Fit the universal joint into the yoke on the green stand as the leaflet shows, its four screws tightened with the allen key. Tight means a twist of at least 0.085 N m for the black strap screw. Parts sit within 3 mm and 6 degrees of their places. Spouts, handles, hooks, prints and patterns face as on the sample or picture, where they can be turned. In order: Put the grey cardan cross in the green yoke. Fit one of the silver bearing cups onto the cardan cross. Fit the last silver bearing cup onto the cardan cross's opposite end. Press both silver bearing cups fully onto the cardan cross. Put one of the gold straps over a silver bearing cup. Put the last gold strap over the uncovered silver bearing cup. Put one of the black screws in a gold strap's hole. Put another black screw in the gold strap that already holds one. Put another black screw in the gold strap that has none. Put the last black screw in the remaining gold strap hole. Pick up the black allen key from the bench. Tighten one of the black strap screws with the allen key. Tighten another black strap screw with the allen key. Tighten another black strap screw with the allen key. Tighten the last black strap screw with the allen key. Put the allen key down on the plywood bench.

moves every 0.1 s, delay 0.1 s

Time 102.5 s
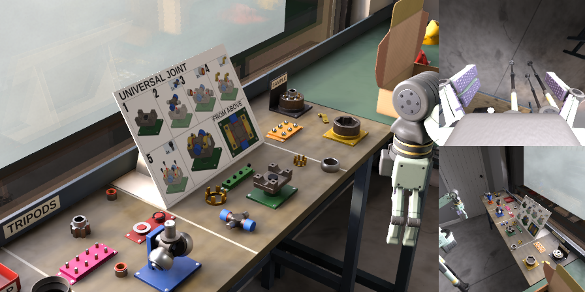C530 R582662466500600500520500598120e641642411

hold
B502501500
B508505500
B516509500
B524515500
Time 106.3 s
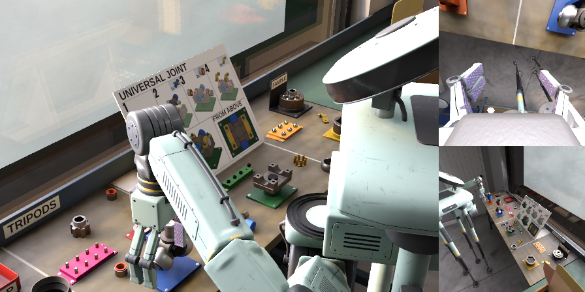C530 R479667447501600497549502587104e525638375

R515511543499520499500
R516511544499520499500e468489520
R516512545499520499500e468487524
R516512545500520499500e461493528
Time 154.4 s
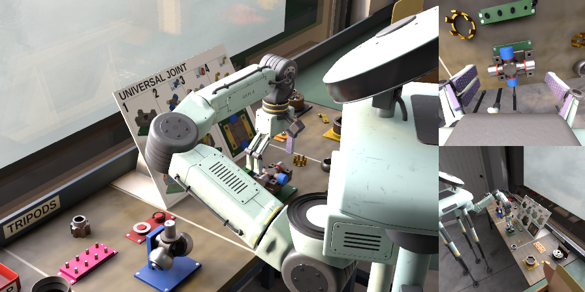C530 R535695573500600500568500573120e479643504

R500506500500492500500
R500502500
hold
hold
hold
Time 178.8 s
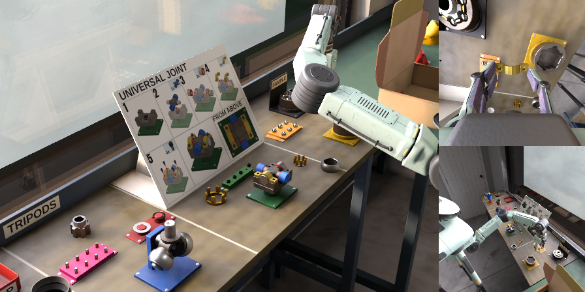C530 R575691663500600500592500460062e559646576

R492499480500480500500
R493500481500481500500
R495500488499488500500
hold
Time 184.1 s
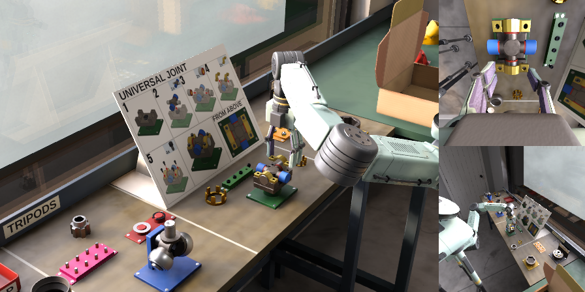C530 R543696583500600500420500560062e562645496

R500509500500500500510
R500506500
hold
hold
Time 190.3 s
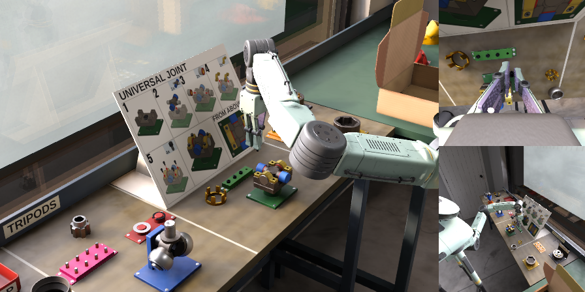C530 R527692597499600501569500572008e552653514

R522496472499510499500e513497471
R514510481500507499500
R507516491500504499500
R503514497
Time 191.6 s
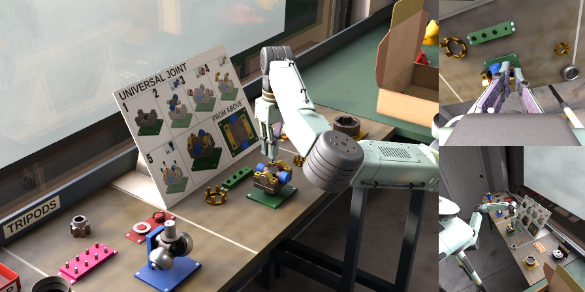C530 R536694586500600500579500562008e557652500

R500507500500501500500
R501505500500509500500
R501503500499518500500
R501502501499524500500e497505503
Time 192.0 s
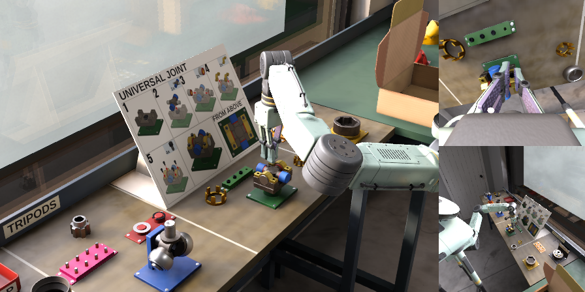C530 R535697586500600500581500558008e557654500

R501502500500523500500e501497500
R501500500500516500500e504489498
R500499500e504487500
R500498500e503491499
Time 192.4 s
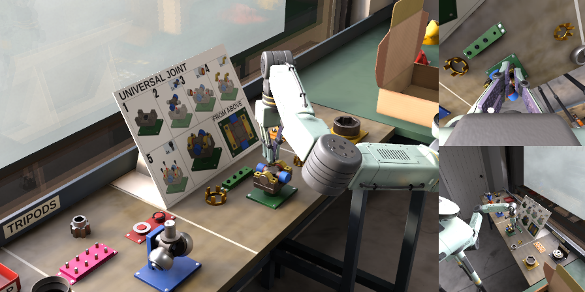C530 R536697587500600500595500533008e557653500

Re502495499
hold
R499498500500500500500
hold
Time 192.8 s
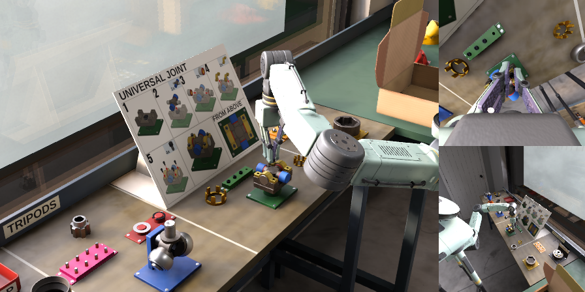C530 R536697587500600500595500531008e558651500

hold
R500498500500500500509
hold
hold
hold
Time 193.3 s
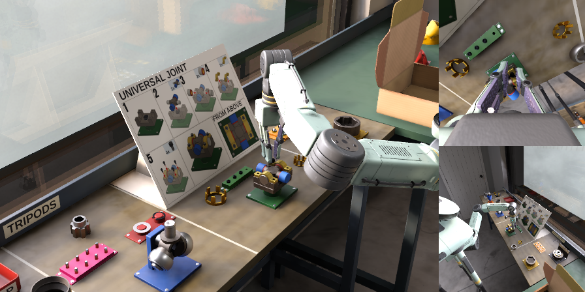C530 R536696587500600500595500531018e558651500

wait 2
R500495500
R499489500500499500500
R494484502500495500500
R488484504500490500500
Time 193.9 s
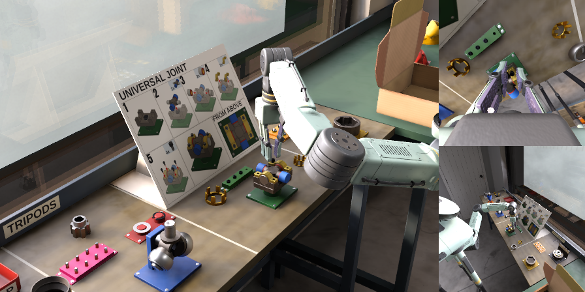C530 R536694587500600500595500532017e558650501

R483491506500486500500
R480498506500484500500
R479504507500482500500e497496511
R479506507500482500500e497496511
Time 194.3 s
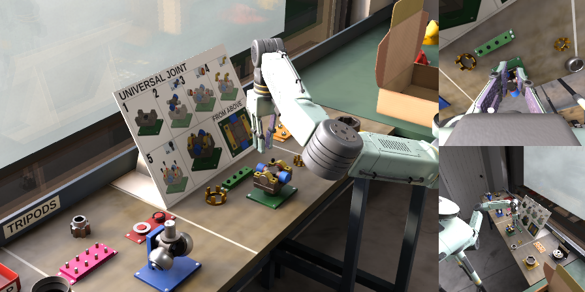C530 R530690589500600500588500548017e557647505

R480509507500482501500
R481512507500483501500
R483520506500483501500
R486527505500485500500
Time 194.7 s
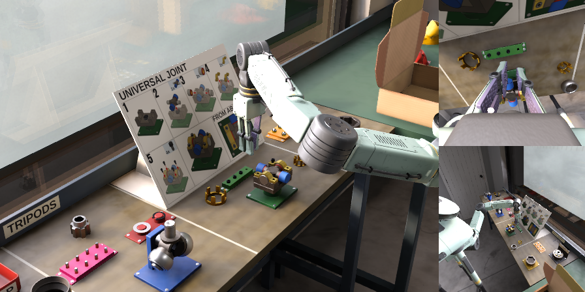C530 R521693591500600499573500569017e555647509

R492531503501490500500e496512500
R497529501501495501500e497510499
R500523499500497501500
R500514500
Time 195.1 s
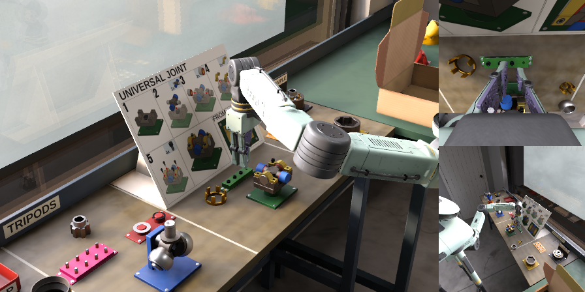C530 R517705593500600500561500579017e553651510

R500506500500499500500
hold
hold
R500500500
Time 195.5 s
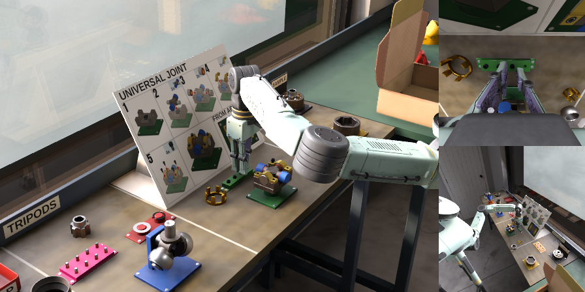C530 R517709593500600500560500580017e553653510

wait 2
R500503500
R500507500
R500508500
R500507500
R500504500
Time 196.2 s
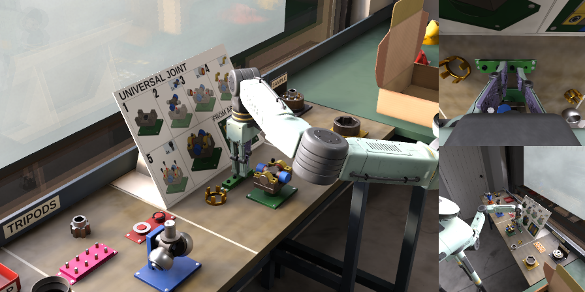C530 R517711593500600500560500580018e553654510

hold
hold
R500500500500500500490
hold
hold
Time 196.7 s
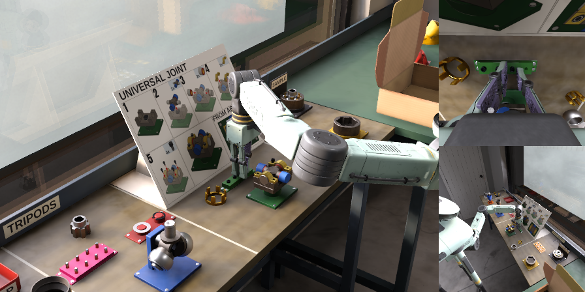C530 R517712593500600500560500580017e553655510

hold
hold
hold
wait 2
R500494500
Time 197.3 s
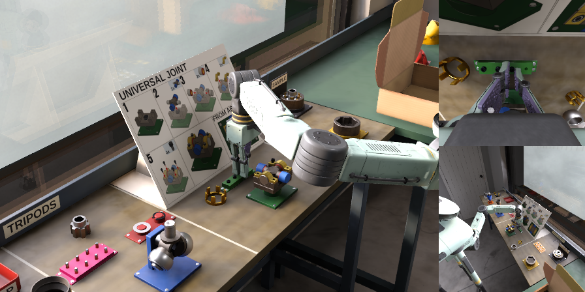C530 R517712593500600500560500580008e553655510

R501487500
R503475499500498500500e504485500
R506465497500494500500e507480498
R511458494500489500500e510476495
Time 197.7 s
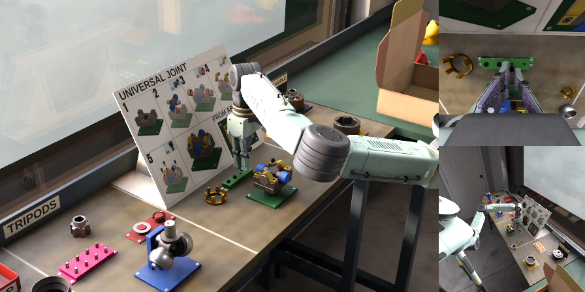C530 R518705593500600500558500581008e553652510

R517459491500485500500e512476492
R522465488500483500500e515476487
R528475487500482500500e516480483
R532487484500481499500e515489479
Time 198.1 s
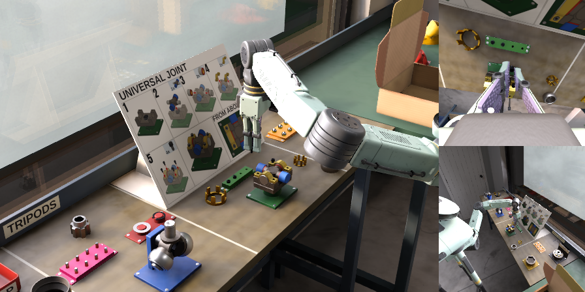C530 R526690589499600500540500592008e558642506

R535496482500482499500e510503476
R537503481500483499500e510508474
R535507482500484499500e513503475
R529511485500487499500
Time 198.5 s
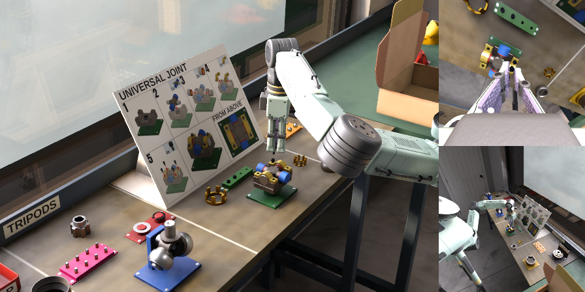C530 R540688582499600500516500599008e563641497

R521513489500490499500
R511513494500494499500
R504511498
R500507500
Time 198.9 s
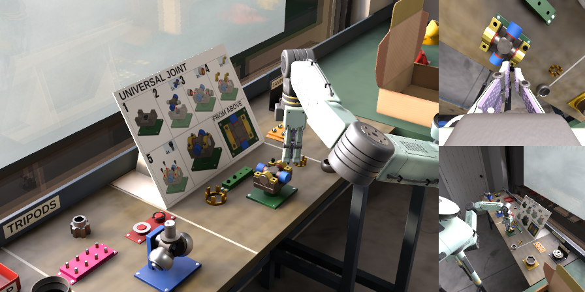C530 R547693578500600500503500600008e568641490

R500503500500500500500
hold
hold
hold
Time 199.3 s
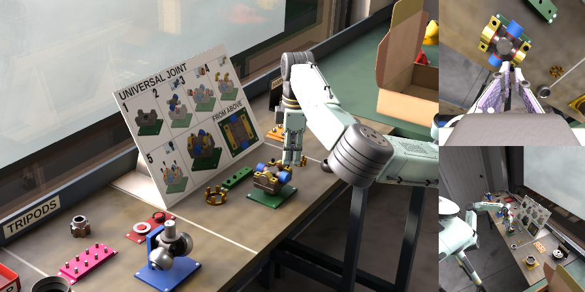C530 R547694578500600500503500600008e567642490

R499503501
R499506501
R499508501
R500507500500501500500
R500505499500509500500
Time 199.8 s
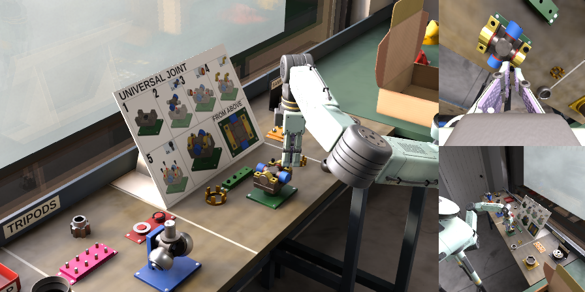C530 R547696578500600500503500600008e567643490

R500502500499519500500
R500502499499524500500e496509500
R500502500500523500500
R500500500500515500500
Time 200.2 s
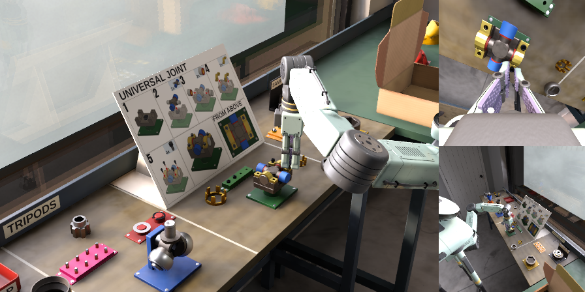C530 R547697578500600499524501597008e566646490

R500499500500507500500
hold
R500498501
hold
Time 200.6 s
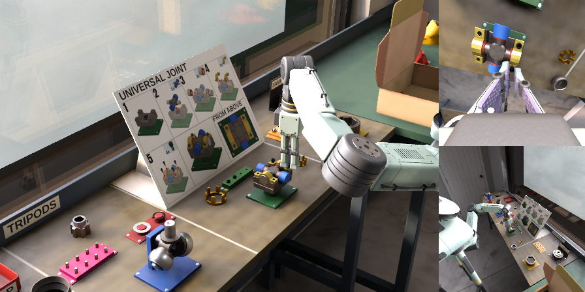C530 R547697577500600499537501593008e565647490

hold
R500498501501500500509
hold
hold
hold
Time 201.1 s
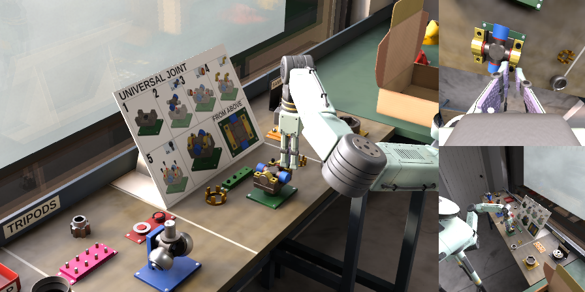C530 R547696578500600500537500593016e565648490

hold
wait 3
R500493499
R498486500
R489478504500502500500
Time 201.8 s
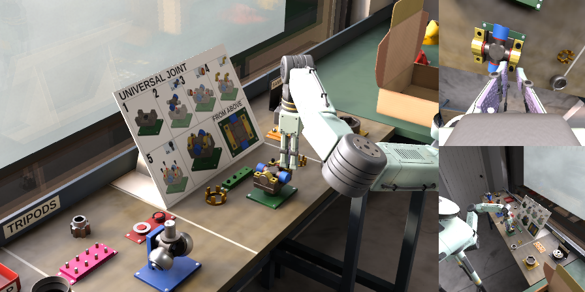C530 R547695578500600500537500593017e565647490

R477476508499504500500e494490516
R462486513499507500500e488496522
R452500516500509500500e483504526
R447511517500510500500e481510528
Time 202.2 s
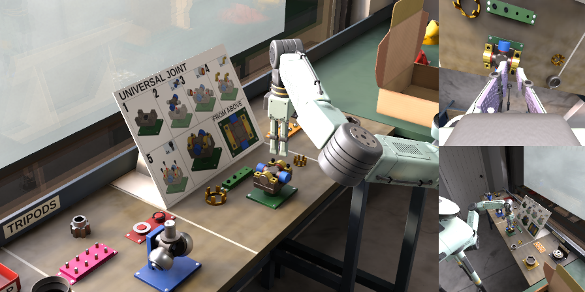C530 R538687580500600500542500591017e563644496

R446517517500510500500e481514529
R452524516500509501500e483518526
R459532514500509501500e485520522
R474537508500507501500e490520511
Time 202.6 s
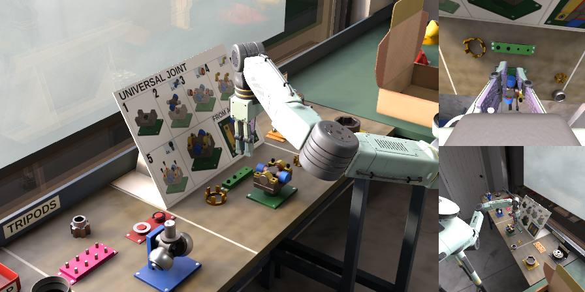C530 R518693587501600500554500584017e555650507

R489536503e495518500
R498528500501502502500
R500518500
R500508500
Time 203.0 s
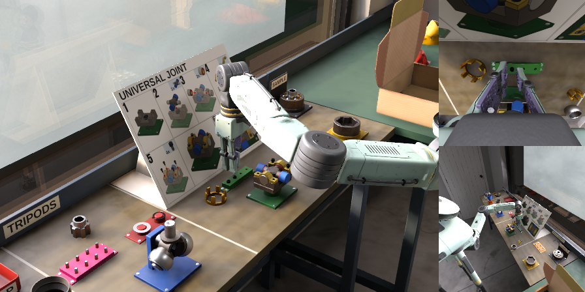C530 R511707589500600500560500580017e552657510

R501503501500500500500
hold
hold
hold
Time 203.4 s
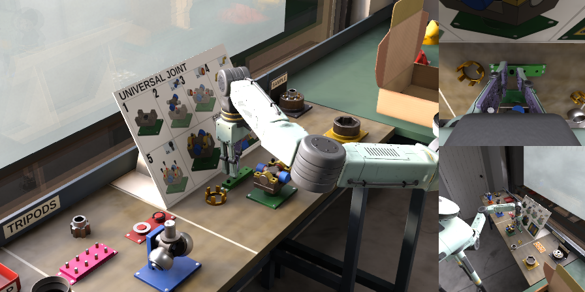C530 R511709589500600500560500580017e552658509

R500504500
R500507500
R500508500
R500506500
R500504500
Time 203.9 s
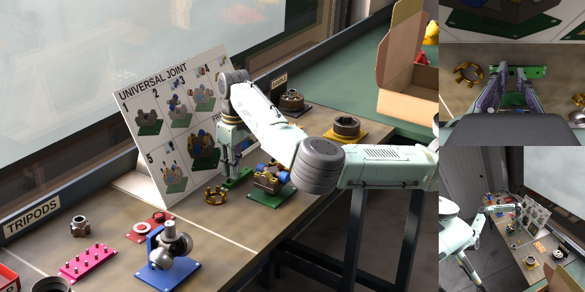C530 R511711589500600500560500580017e552659509

R500502500
hold
R500500500500500500490
hold
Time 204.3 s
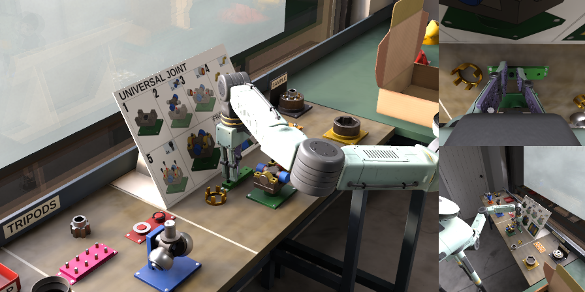C530 R511712589500600500560500580017e552660509

hold
hold
hold
hold
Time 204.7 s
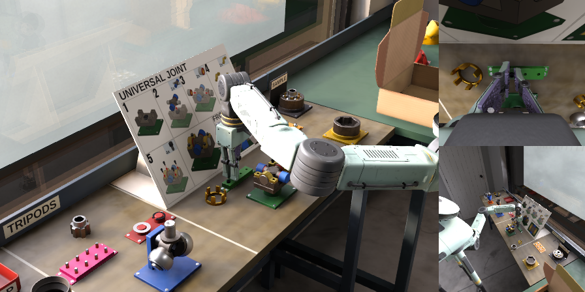C530 R511712589500600500560500580008e552660509

R500494500
R500485500
R501470499e503483502
R504460496500502500500e505478501
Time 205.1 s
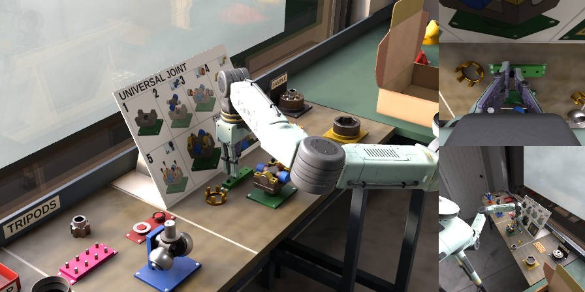C530 R511708589500600500560500580008e552659509

R513457486500506500500e510479489
R521462475500510500500e514484477
R526470467500513500500e517489469
R528480466499514499500e518495466
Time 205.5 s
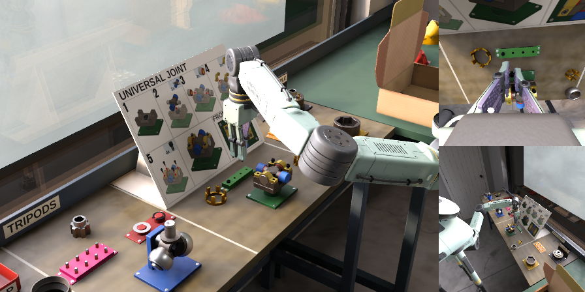C530 R517692583499600500567500574008e556651505

R524497473499512499500e514502472
R515511482499509499500
R507517491500505499500
R502514497500502499500
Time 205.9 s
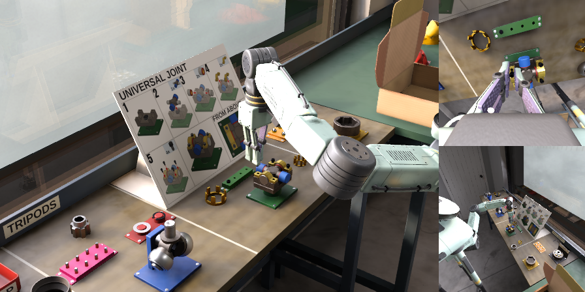C530 R525691573500600500578501563008e561651494

R501508500
hold
hold
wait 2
R500503500
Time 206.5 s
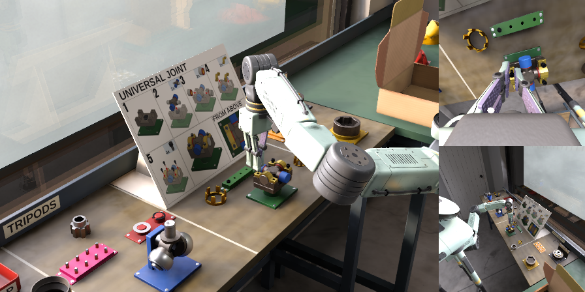C530 R525694573500600500578500562008e561653492

R499507500
R499508500
R500507500500502500500
R501505500500510500500
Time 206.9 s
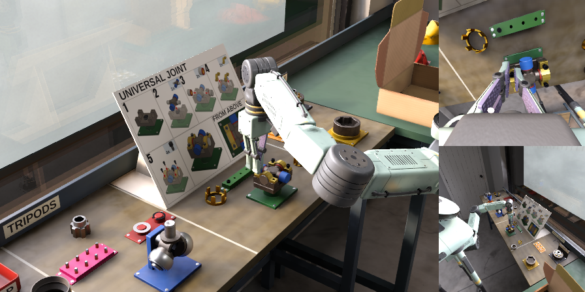C530 R525696573500600500579500562008e561655492

R501503500500519500500e502495499
R501503500500524500500e504489499
R501502500500523500500
R500500500500515500500
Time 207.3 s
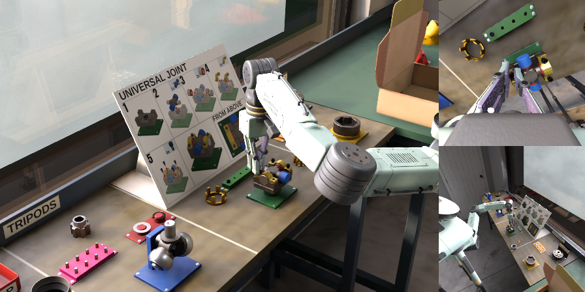C530 R526697573500600500592500540008e562653492

R500499500500507500500
R500498500
hold
hold
R500498500500500500509
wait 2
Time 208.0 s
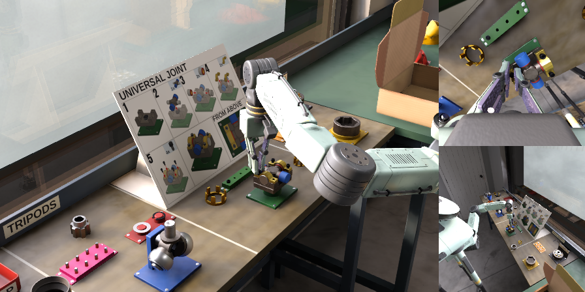C530 R526697573500600500595500531008e562653492

hold
hold
hold
hold
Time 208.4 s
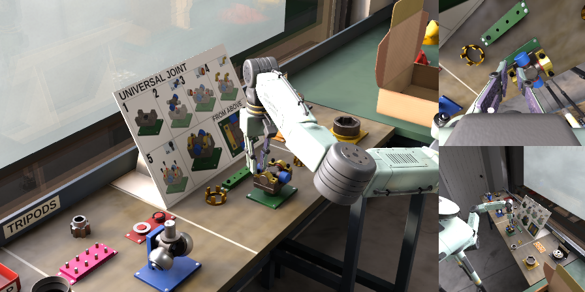C530 R526696573500600500595500531017e562653492

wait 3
R500495500
R499489500500499500500e502491502
R494484503500495500500
R489484505500490500500
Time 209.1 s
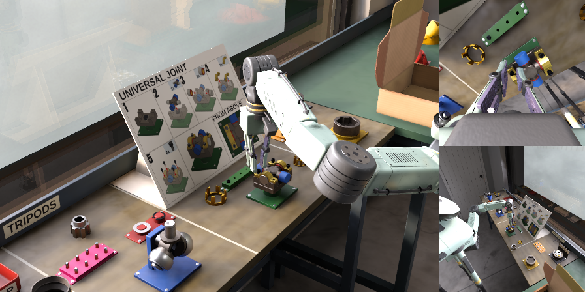C530 R526694573500600500595500531017e562652492

R485491508500486500500
R482498509500483500500
R481504510500482500500
R481506510500482501500
